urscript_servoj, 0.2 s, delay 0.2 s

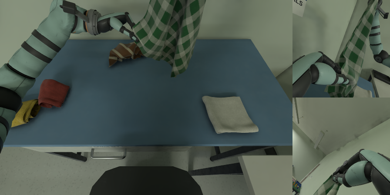R joints 85 44 -7 78 151 -75 -12, 518 -96 1351, 0 91 -42, 0 42 91, 0, tips 14 36 104, 18 42 105, 4 32 102. L joints 64 43 -31 87 148 -71 31, 509 27 1061, -62 -71 -33, -70 69 -17, 0, tips 13 -37 105, 19 -43 106, 3 -39 105. Torso joints 195. Base. Head 0 48. Camera 167 0 1298, 52 0 -86, 0 -100 0
servoj([1.4866, 0.7705, -0.1144, 1.3543, 2.6336, -1.3017, -0.2077]) # right
rq_move(255) # right
set_thumb([0.014, 0.036, 0.104]) # right
set_index([0.018, 0.042, 0.105]) # right
set_middle([0.004, 0.032, 0.102]) # right
servoj([1.1116, 0.7495, -0.5416, 1.5171, 2.5847, -1.2448, 0.5379]) # left
rq_move(255) # left
set_thumb([0.013, -0.037, 0.105]) # left
set_index([0.019, -0.043, 0.106]) # left
set_middle([0.003, -0.039, 0.105]) # left
set_torso([0.195])
set_base([0.000, 0.000, 0.0000])
set_head([-0.0004, 0.8389])

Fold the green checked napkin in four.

set_thumb([0.017, 0.067, 0.087]) # right
set_index([0.015, 0.020, 0.094]) # right
set_middle([0.005, 0.028, 0.099]) # right
set_thumb([0.018, -0.073, 0.086]) # left
set_index([0.014, -0.020, 0.093]) # left
set_middle([0.005, -0.028, 0.099]) # left
